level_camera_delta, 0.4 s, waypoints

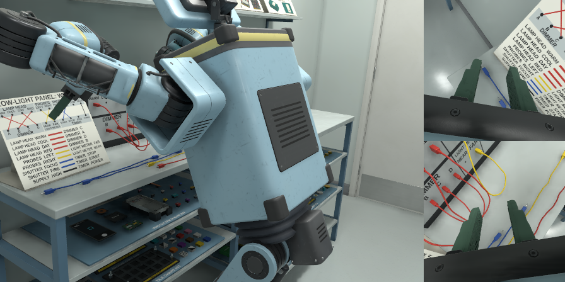R -160 249 1462, -14 67 73, 98 1 18, 36. L -418 249 1101, -61 79 -8, -14 -1 99, 36. Base. Camera 1338, 1 27 96, 100 -5 0

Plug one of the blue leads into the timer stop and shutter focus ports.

R488575460500556500500 L505574487500444499500 B500500500
